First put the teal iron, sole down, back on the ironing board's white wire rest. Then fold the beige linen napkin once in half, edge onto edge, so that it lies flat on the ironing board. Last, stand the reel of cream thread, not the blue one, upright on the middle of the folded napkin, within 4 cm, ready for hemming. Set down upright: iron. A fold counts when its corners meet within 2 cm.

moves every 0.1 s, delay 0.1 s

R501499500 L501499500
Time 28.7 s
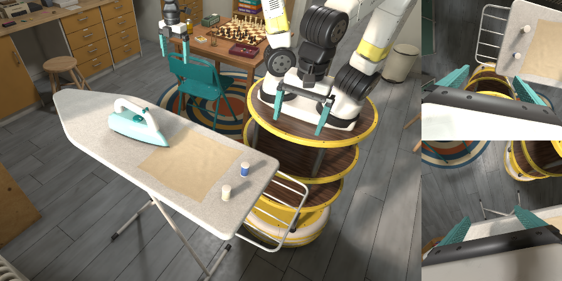C542 R467633529500600500582500443110e550534529 L565620399500600500418500557110e634533451

R500499497500498500500 L504500499
R497500491500494500500 L508501497
R493500483500489500500 L513501493
R490501476500484500495 L518501489
R489502473500482500500 L523501485
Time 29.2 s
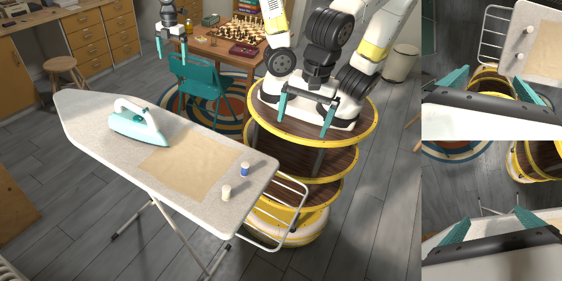C542 R465634525501600500587500451110e547535528 L568621397500600500418500557110e635533451

R488501472500482501500 L526502484
R489501472500482501500 L527503483
R488500471499481500500 L528503483
R488501472499481500500 L528502483
R488502472500481501495 L527502483
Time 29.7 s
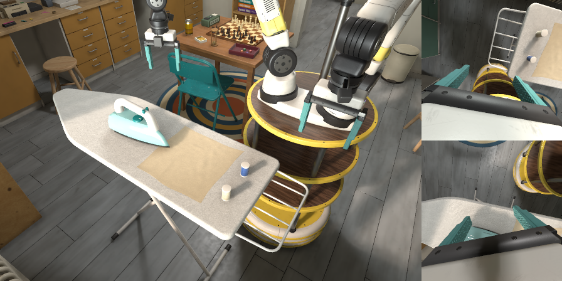C542 R457635508501600500599499488105e539538525 L583622387500600500418500557110e639533451

R488501472500482501500 L527502483
R488501471500482500500 L528502483
R488501471500481500500 L527502483
R488501472499481500500 L527503483
R488501472499482501500 L528503483
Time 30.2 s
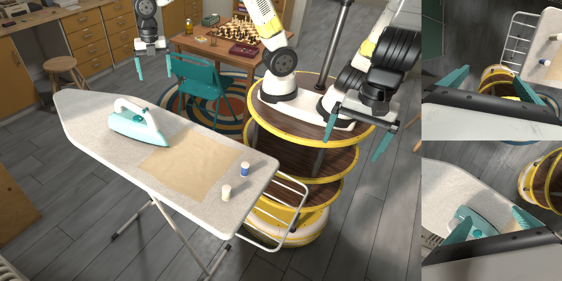C542 R450636493501600501598499520100e530542521 L595624378500600500418500557110e642533450

R488501472500482501494 L527502483
R488501472500482500500 L527502483
R488501471500481500490 L527503483
R488501472500481500500 L528503483
R488501472499482501500 L528503483
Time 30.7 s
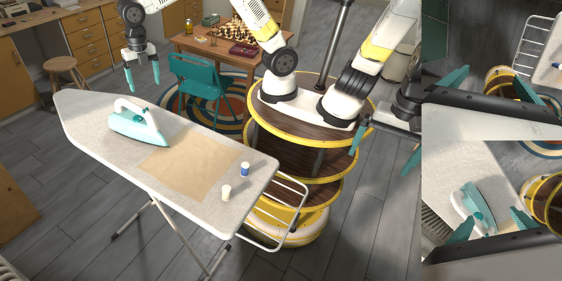C542 R442637476501600501582499557090e520549515 L611626367500600500418500557110e643534446

R488502472499482501500 L525502485
R488501473500482500500 L522501487
R490501477500485500500 L517501490
R493501484500489501500 L513501493
R497500491499493501500 L508501496
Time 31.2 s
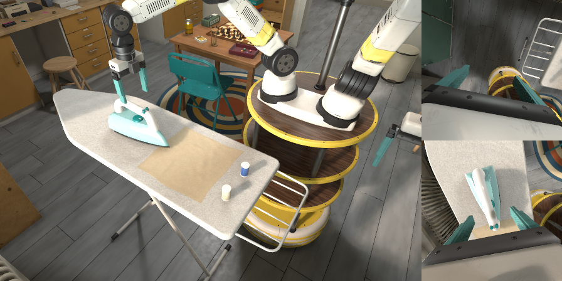C542 R435638462500600500561499579090e510557508 L623627359500600500418500557110e644536442

R500499496 L504500499
R500499500500500500500
hold
hold
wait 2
R502498502 L501499501
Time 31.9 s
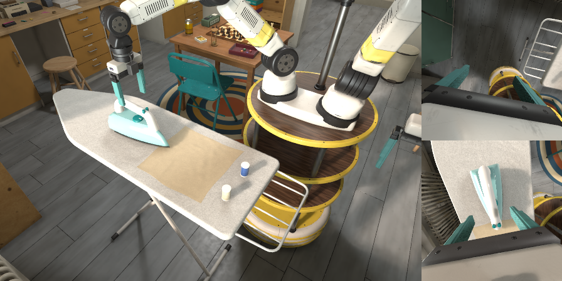C542 R434638460500600500557500582090e509559506 L624627358500600500418500557110e644536441

hold
hold
hold
R501506501500500500493
R502515501500500500480
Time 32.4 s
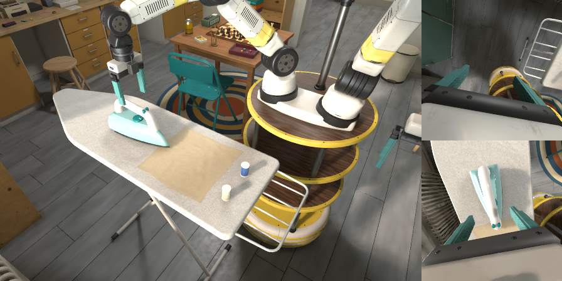C542 R435638460500600500557500582090e509559506 L624627358500600500418500557110e644536441

R502525501
R502530500500500500474
R501528500
R501523501
R501517501
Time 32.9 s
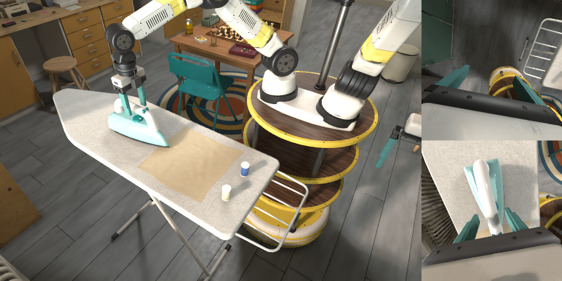C542 R435652460501600500557499582064e507561506 L624627358500600500418500557110e644536441

R501513501
hold
R501501501
hold
R502499500500499500460
R501499500500499500460
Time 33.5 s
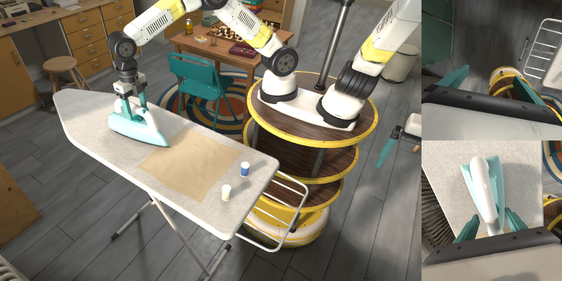C542 R435657460500600500558500582064e505563506 L624627358500600500418500557110e644536441

R501499500500500500460
hold
hold
R501499501499500501460
R500499501499500501471
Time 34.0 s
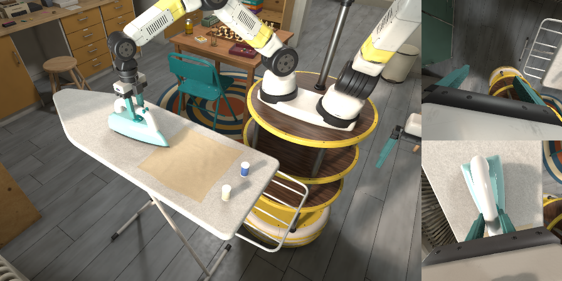C542 R435657460501600500557499582029e505563506 L624627358500600500418500557110e644536441

hold
hold
hold
R501496501
R501490500
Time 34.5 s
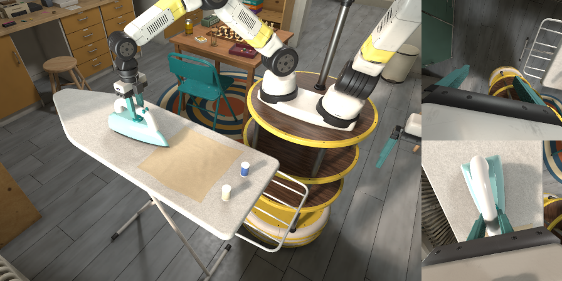C542 R435657460500600500557500582029e506562506 L624627358500600500418500557110e644536441

R501480500
R500470500
R501465500
R501471500
R501482500 L502500501
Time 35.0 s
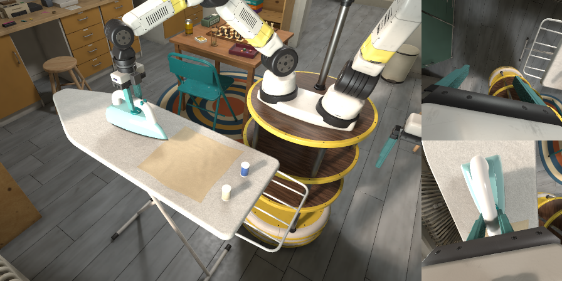C542 R435647460500600500557500582029e508560507 L624627358500600500418500557110e644536442

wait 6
R502495500
hold
hold
hold
R507489497
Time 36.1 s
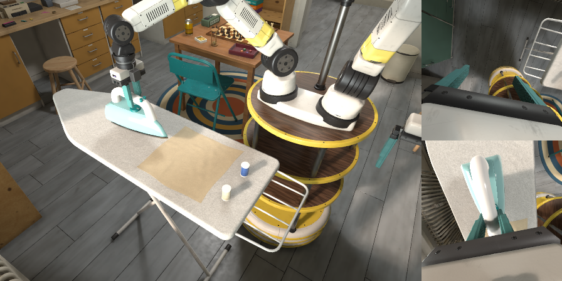C542 R435645460500600500557500582029e508559507 L624627359500600500418500557110e644536442

R514483492
R524478485500502500500
R532478481500505500500
R539483476500509500500
R544491473500514500500
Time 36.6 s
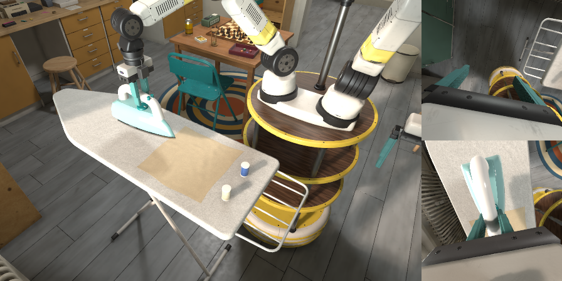C542 R446638452500600500562500579029e514554506 L624627359500600500418500557110e644536442

R546495472500516500500
R546495472500516499500
R545495472500516499500
R545495472500516500500
R545495472500516500500
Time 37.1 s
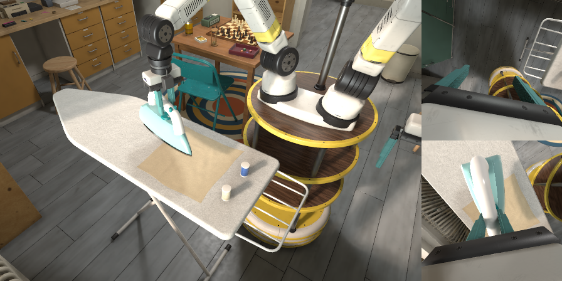C542 R470637436500600500583500555029e526546501 L624627358500600500418500557110e644536442

R546495472500516499500e510497489
R546496471500516499500
R545496472500516500500
R545495472500516500500
R545495472500516500500
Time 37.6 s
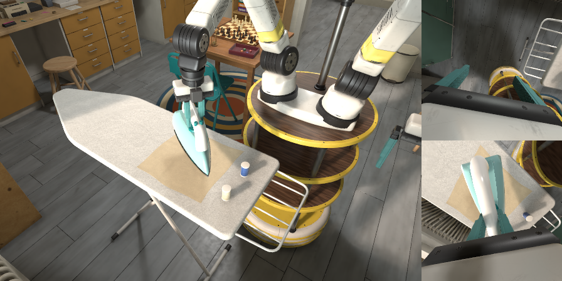C542 R495637420500600500597500526029e534543496 L624627358500600500418500557110e644536442

R545496472500516500500
R545496472500516499500
R545496472500516499500
R545495472499516500500
R545495472499516500500
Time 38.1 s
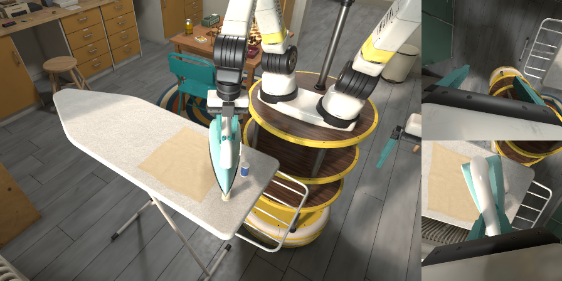C542 R519637403500600500600500494029e541543486 L624627358500600500418500557110e644536442

R545496473500516499500
R544496473500516499500
R544496473500516500500
R545495472499516500500
R544497473499516500500
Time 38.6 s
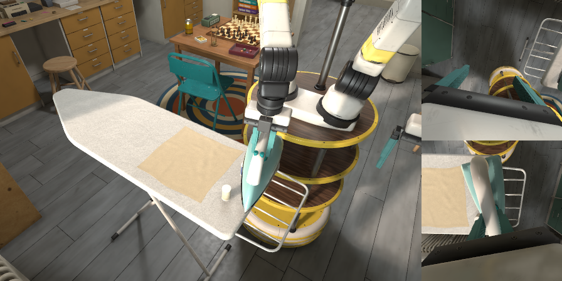C542 R544637387499600501593501462029e549546474 L624627358500600500418500557110e644536442

R539503476500515499500
R532512481500512499500
R519523489499507500500
R507530497500502500500
R499526502
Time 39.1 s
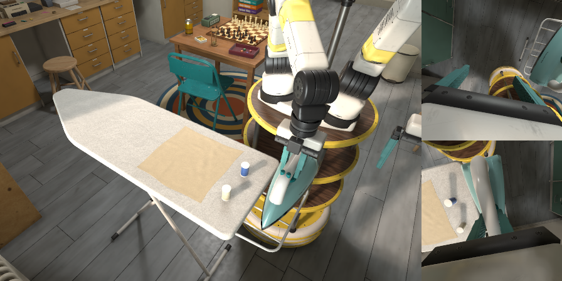C542 R561646376500600499582500443029e557551462 L624627358500600500418500557110e644536442

R498517502
R499505502
hold
hold
hold
hold
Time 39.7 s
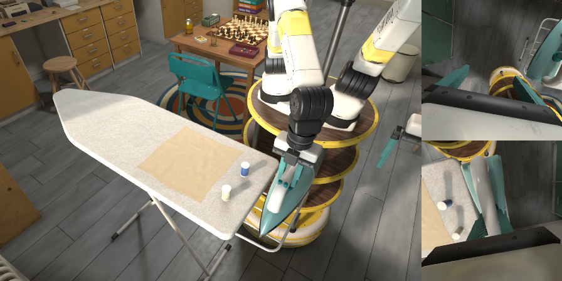C542 R561654376500600500582500443029e557554459 L624627358500600500418500557110e644536442

hold
hold
R498496503
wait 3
R501502502
R500510502
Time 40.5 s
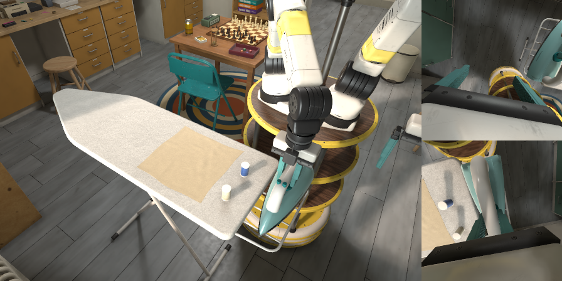C542 R560654376500600500582500443029e557554459 L624627358500600500418500557110e644536442

R500511502
R499508501
R500505501
R500507502500500500540
R500504502500500500540
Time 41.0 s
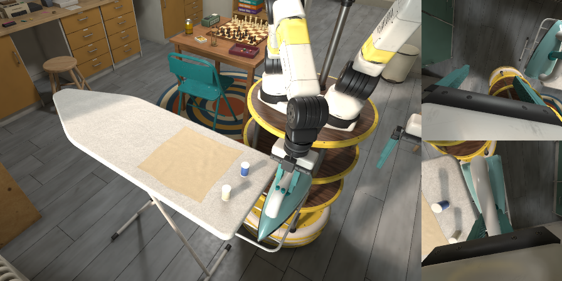C542 R560661376500600500582500443029e556556457 L624627358500600500418500557110e644536442

R500501502500500500540
hold
hold
hold
hold
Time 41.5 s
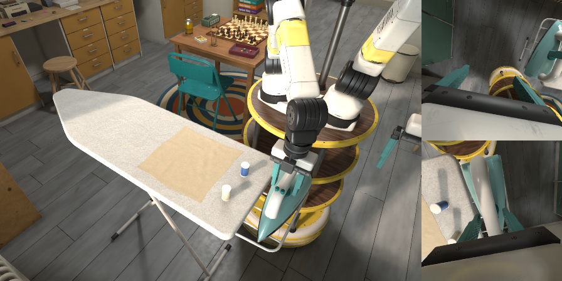C542 R560662376500600500582500443066e556556456 L624627358500600500418500557110e644536442

hold
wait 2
R500488501
R500475501
R500462502
R498454503500499500500 L498499502
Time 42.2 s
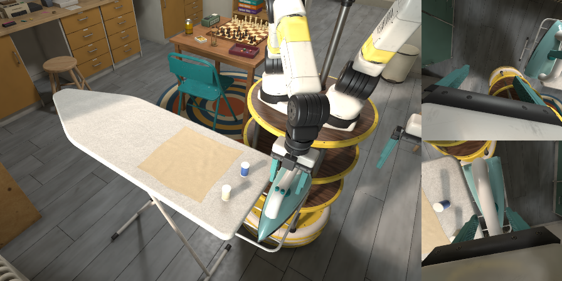C542 R560657376500600500582500443069e557554458 L624627358500600500418500557110e644536442

R491460507500495500500 L491500505500504500500
R484472512500490500492 L482501509500508500490
R477485516500485500500 L471503514500513500500
R474495518501482500487 L463504518500516500484
R472499519501482500500e481498513 L460504519500518500500
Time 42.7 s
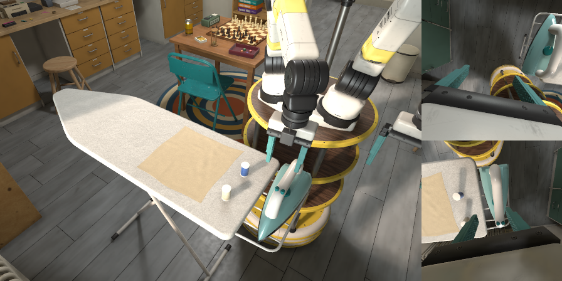C542 R554640380500600499590500456069e554549466 L617628362500600500425500566110e643535442

R472500519500482500491 L459505519500518500493
R472500520500481500500 L458505519500518501500
R473501520500481500500 L458505520500518501493
R471502520500482500500 L459505519500518500500
R469505521500482500500 L459505519500519500494
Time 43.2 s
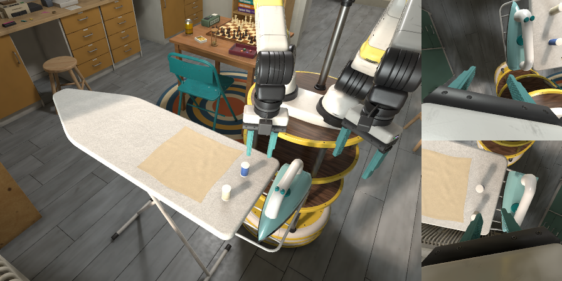C542 R539640391500600500599500490047e546546475 L594631372500600500452500588080e638535443

R464508525500483500500 L459505519500519501500
R459510528500484500500 L459504519500518501493
R458512529500484500500 L459504519500518500500
R458514529500483500500 L459505519500518500493
R458515528500483501500 L459505519500518501500
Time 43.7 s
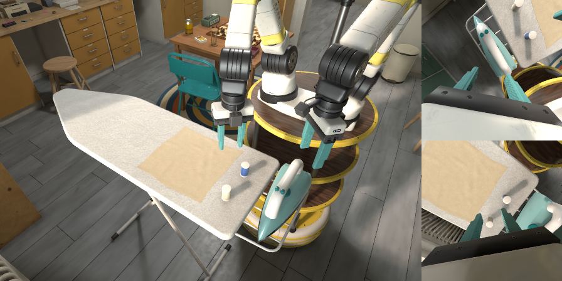C542 R520644403500600500598500519047e538545485 L574634381500600500482500598067e630537441

R458515528500484501500 L459505519500518501493
R459515528500484500500 L460505519500518501500
R458515528500484500500 L460506518500518500494
R458515529500484501500 L461509518500518500500
R458514528500484501500 L462513518500517501500
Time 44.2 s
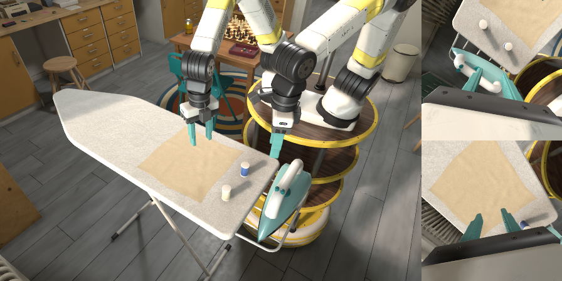C542 R495654420501600500586500551047e528547492 L549637392501600500520499598047e619540437

R459514528500484500500 L463520517500514501500
R459514528500484500500 L463526517500510501500
R459515528500484501500 L463531517500508501500
R461513526500484501500 L465533516499508501500
R470511521500487500500 L467534515499508500500
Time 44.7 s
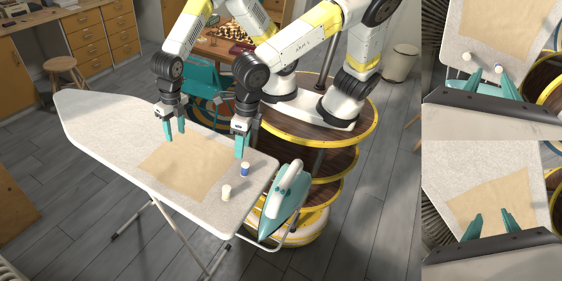C542 R471662435500600500566500575047e518553499 L527650402500600501543499590047e603548433

R480507515500492501500 L469533515500508500500
R490503507500496501500 L475526512500506501500
R498499502 L484517508500504501500
L493508504
hold
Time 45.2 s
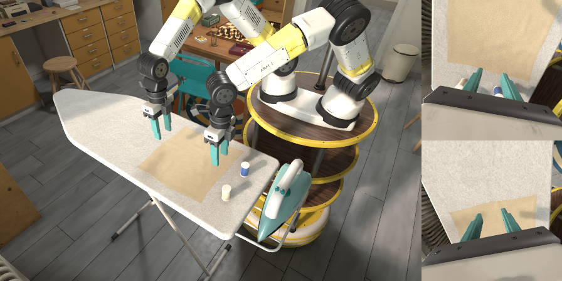C542 R461666442500600499555500584047e512557502 L512665409501600500554499584047e588559431

hold
hold
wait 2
R503499499 L502498500
R503499498
L502499500
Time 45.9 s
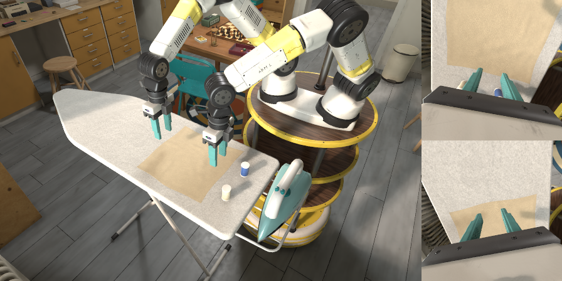C542 R461666442500600500555500584047e513557502 L511666409500600500555500584047e588559431

hold
hold
R502507501 L502507500
R502515500 L502515500500501500500
R502524500500501500500 L501524501
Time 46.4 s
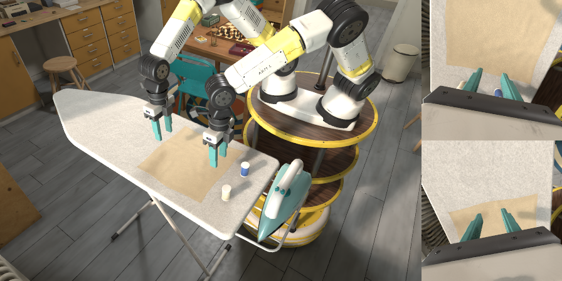C542 R462668442500600500555500584047e512557501 L512668409500600500555500584047e588559430

R502528500 L501529501500501501500
R502524501 L502525501
R502517501 L502517500
R501511501 L502512501
R501509500 L501509501
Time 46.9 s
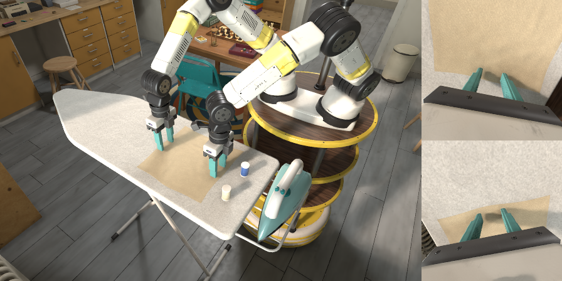C542 R462681442500600500556500583047e508562499 L512681409500600500556500583047e584564428

R501504500
R501503500500500500490 L501503500500500500490
hold
R501503500500500500490 L501503500500500500490
R501503500500500500490
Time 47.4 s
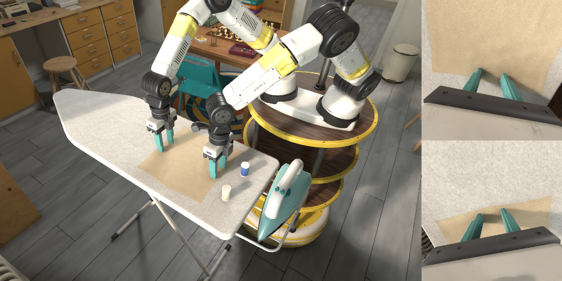C542 R462682442500600500556500583046e507563498 L512682409500600500556500583047e583565428

R501503500500499500490 L502503501500499500490
R502503501500499500490 L502503501500499500490
R502503501500499500490 L502503501501499500490
R502503501500499500490
R502503501500499500491 L502503501500499500490
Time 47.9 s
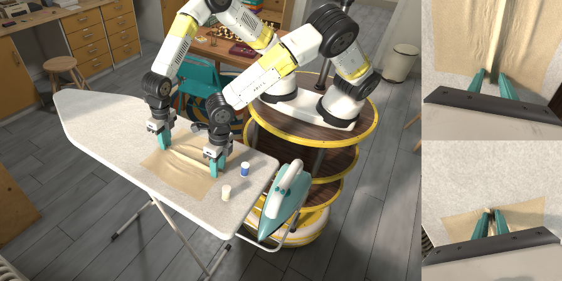C542 R462682441500600500555500584019e507563498 L511682409500600500555500583036e583565428

R502503501500500500491 L502503501500499500490
R501503501500500499495 L502503501501500500490
L502503500501500500491
L502503501500500500492
L503503501
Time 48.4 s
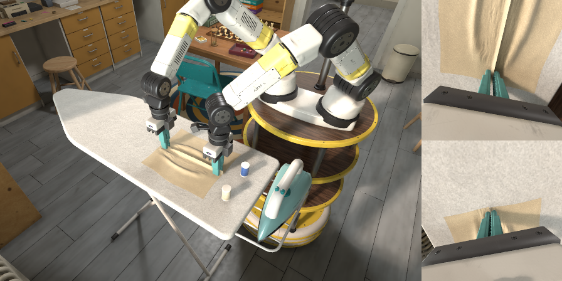C542 R462682441500600500554499584003e507563498 L511682409500600500555500584008e583565428

R501502501 L503502501500500500495
R501497501e498501503 L503497501
R501491501 L503491501
R501483501 L502483501
R502477500 L502478500
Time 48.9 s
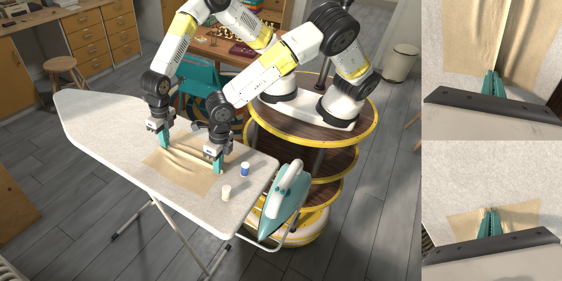C542 R462680442501600500554499584002e507563499 L511680409500600500555500584002e584564428

R502480501 L502480500
R501486501 L502486500
R501492500 L501492500
hold
hold
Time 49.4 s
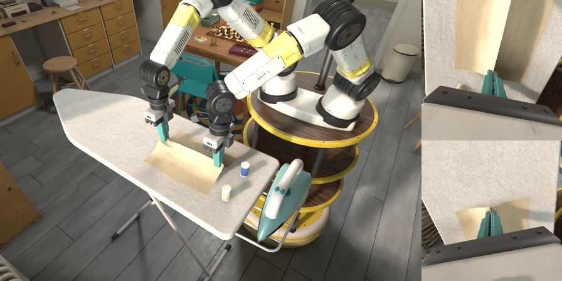C542 R462672442501600500554499584002e510559501 L512672409500600500555500584002e586561430

hold
hold
R501499501
L501500501
R501499501
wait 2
R499492497 L499492496
R496483492 L496483491
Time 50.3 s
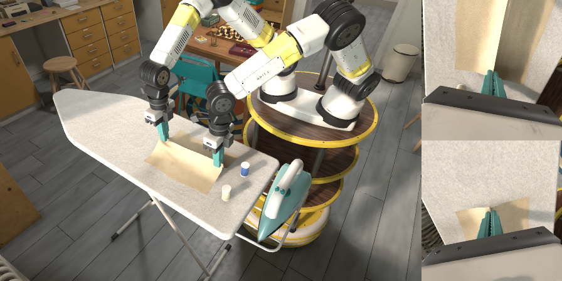C542 R462672442501600500554499584002e510559501 L511672409500600500555500584002e586561430

R492472486 L493473486
R489464481 L490465482
R488460479 L488460479
R488460480499500501500 L488460479
R490464483498500502500 L490464482498500501500
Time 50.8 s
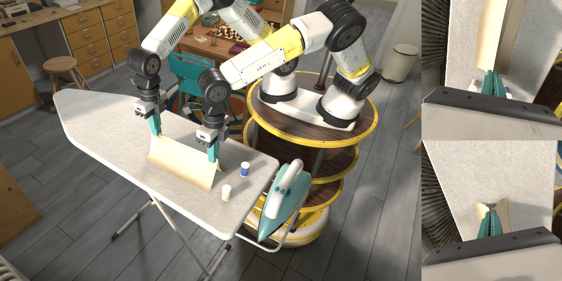C542 R456657434501600500554499584002e510560497 L506657401500600500555500584002e586562429

R494472489497501503500 L494472488496500502500
R502494502493501505500 L502495502493500504500
R511516515490500506500 L511517516490500506500
R516526523489500507500 L516525524489500507500
R517526525490500507500 L517525524489500507500
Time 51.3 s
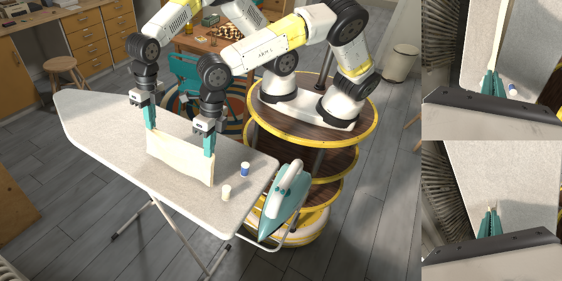C542 R455650431494599490554511583002e515555502 L504650399494599491554511583002e589557432

R517524525490500506500 L517524524490500507500
R517522525490500506500 L517523525490500506500
R517522525490500507500 L517522525490500506500
R517522525490500507500 L517522525490500506500
R517522525490500506500 L518523525490500507500e490493546
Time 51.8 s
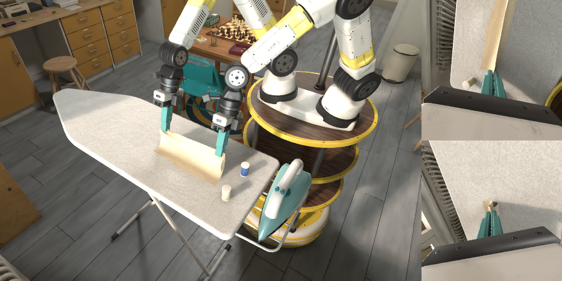C542 R464664445481594472552534579002e524546516 L513664412482594471552534579002e595546447

R516521525490500506500 L517522524490500507500
R514519522491500506500 L515519523491500506500e482503556
R513517520492500505500 L514516520492499505500e482508557
R512514517493500505500 L512514517493499504500e482512557
R510511514494500504500 L510512514494500504500e486513548
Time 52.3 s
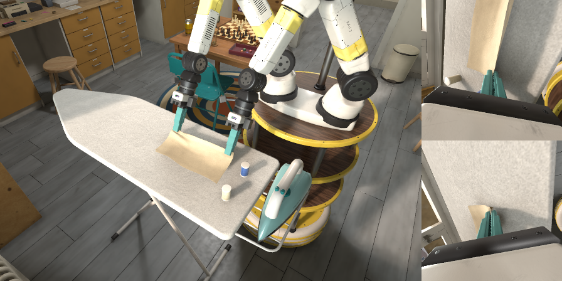C542 R472675457471585456547552571002e524546527 L521675425471585456547552571002e588545476

R508507509496499503514 L508508509496500503514e490511531
R504503505498500501500 L504503505e495506513
L502500501
hold
hold
